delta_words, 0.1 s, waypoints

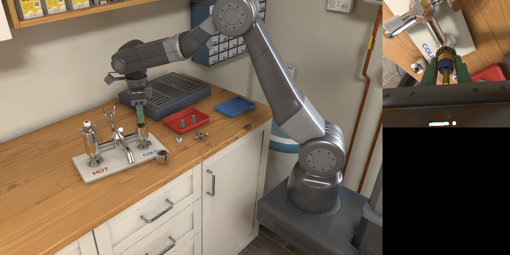R -183 576 1020, 0 100 0, -17 0 99, 29. Camera 708, -1 52 85, 100 2 0

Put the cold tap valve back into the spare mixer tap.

R down 13 tipaway 0 close 29
